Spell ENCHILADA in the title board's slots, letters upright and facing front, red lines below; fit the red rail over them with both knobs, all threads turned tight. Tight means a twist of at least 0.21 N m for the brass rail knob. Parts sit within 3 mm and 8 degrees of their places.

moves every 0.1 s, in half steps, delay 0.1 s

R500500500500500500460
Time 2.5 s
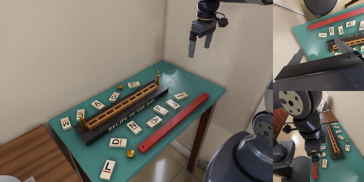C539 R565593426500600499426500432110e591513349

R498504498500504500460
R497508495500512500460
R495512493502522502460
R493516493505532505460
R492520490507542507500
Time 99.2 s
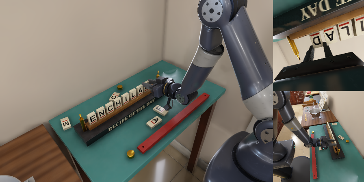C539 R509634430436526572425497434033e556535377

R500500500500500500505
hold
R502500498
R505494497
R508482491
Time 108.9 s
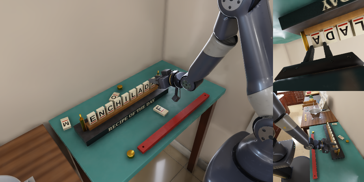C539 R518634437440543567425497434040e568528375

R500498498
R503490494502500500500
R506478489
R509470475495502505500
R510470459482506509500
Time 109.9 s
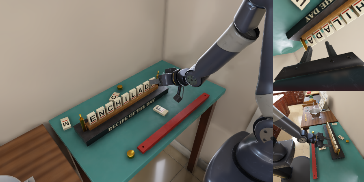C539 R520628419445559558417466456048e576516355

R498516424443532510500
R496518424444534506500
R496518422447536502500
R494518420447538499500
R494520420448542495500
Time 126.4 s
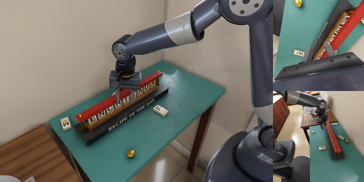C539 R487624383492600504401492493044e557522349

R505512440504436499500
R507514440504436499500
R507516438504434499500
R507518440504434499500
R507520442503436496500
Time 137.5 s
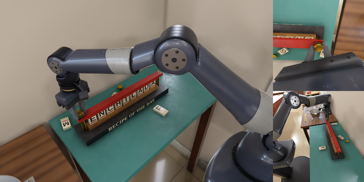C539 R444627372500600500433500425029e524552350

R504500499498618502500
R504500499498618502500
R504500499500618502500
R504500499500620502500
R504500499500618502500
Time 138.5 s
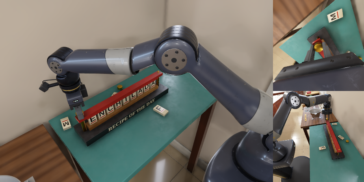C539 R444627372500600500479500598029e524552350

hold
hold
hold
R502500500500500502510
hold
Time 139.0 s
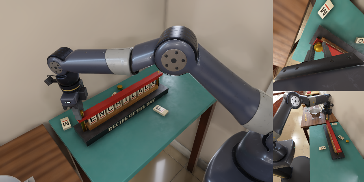C539 R444627372500600500500500600029e524552350

R504498501500500500500
hold
R502498498500474500500
R502498498500426500500
R502498498502394500500
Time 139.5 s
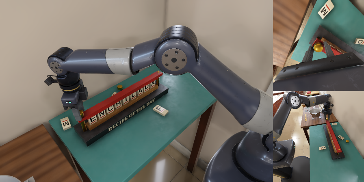C539 R444628372500600500485500599039e524552350

R502498500502384500500
R502498500500382500500
R504498501500382500500
R504498501500380500500
R502496498500382500500
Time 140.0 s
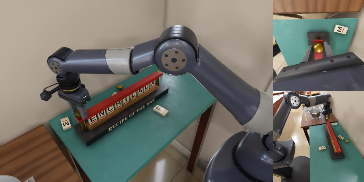C539 R444628372500600500405500532039e524551350

R502498498500382500500
R504498499500382500500
R504498501502382500500
R502498500502382500500
R502498500500382498500
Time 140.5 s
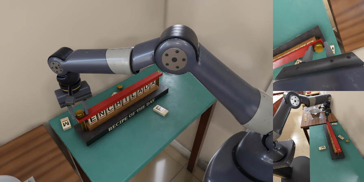C539 R444628372500600500429500430039e524551350

R502498500500382498500
R502498500500382500500
R504498499500380500500
R504498499500380500500
R502498500500382500500
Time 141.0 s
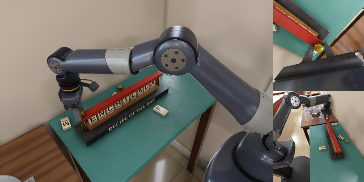C539 R444627372500600500530499405039e524552350

R502498500502382500500
R504498501502384500500
R504498499500380500500
R502498500500380500500
R502498500500382500500
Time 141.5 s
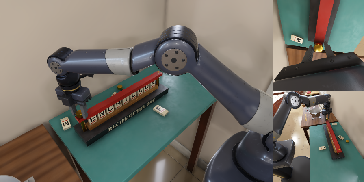C539 R444628372500600500599500485039e524552350

R502498498500384500500
R502498498500382500500
R504498501502380500500
R504498501502408500476
R502498500500454500500
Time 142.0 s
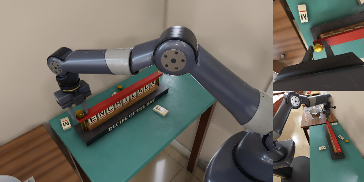C539 R444628372500600500559499580039e524552350

R502498500
hold
hold
hold
R502498500500528502500
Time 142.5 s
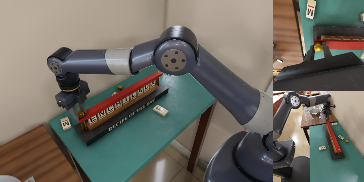C539 R444628372501600500550500587029e524552350

R502498500500574502500
R502498500500606502500
R504498501500618502500
R504498501500620502500
R504498501500618502500
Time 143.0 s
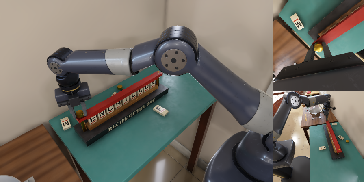C539 R444628372500600500599499514029e524552350

R504498501500620502500
R504498501500618502500
R504498501500618502500
R504498501500618502500
R504498501500618502500
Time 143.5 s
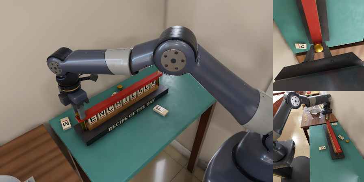C539 R444628372500600500556500417029e524552350

R504498501500618502500
R504498501500618502500
R504498501500618500500
R504498501500618500500
R504498499500618502500
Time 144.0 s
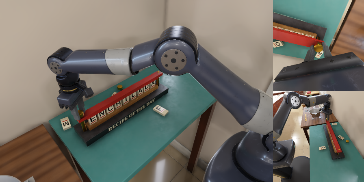C539 R444628372500600500452500412029e524552350

R504498499500620502500
R504498499498618502500
R504498499498618502500
R504498499498618502500
R504498499500620502500
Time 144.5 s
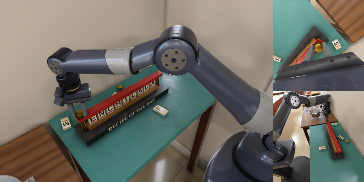C539 R444628372500600500400500504029e524552350

R504498499500620502500
R504498499500618502500
R502498498500618502500
R502498500500618502500
R502498500500620502500
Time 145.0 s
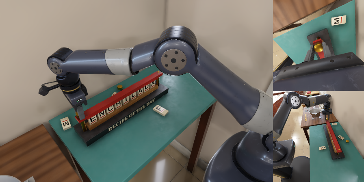C539 R444628372501600500459500591029e524552350

R502498500500592502500
R502498500500546502500
hold
hold
R502498500500500500510
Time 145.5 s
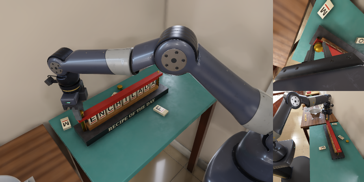C539 R444628372500600500501500600029e524552350

R502498500500500500509
hold
R504498499
R504498499500490500500
R502498498500450500500
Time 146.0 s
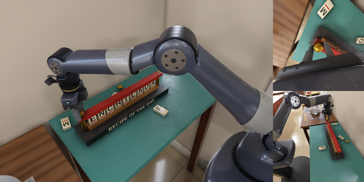C539 R444628372500600500498500600038e524552350

R502498500500406500500
R502498500500386500500
R504498501500382500500
R504498499500382500500
R502496498500382500500
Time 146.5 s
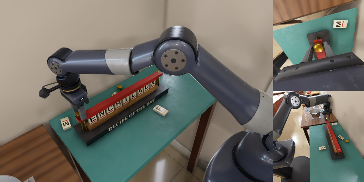C539 R444628372500600500415500553038e524552350

R502496500500382500500
R502498500500382500500
R504498501500380500500
R502498498500382500500
R502498500500382500500
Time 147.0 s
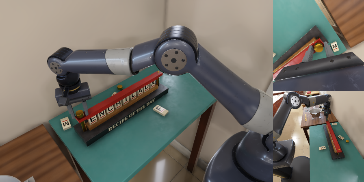C539 R444628372500600500415500448038e524552350

R502498500500380500500
R504498501500380500500
R504498499500380500500
R502498498500382500500
R502498500502380500500
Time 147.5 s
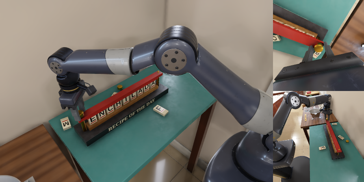C539 R444628372500600499509499400038e524552350

R504498501502382500500
R504498499500382500500
R502498498500384500500
R502498500500382500500
R502498500500382500500
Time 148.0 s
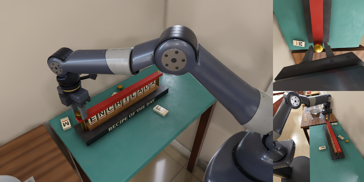C539 R444628372500600500593500464038e524552350

R502498500502382500500
R504498501502384500500
R504496499500382500500
R502498500500382500500
R502498500500390500477
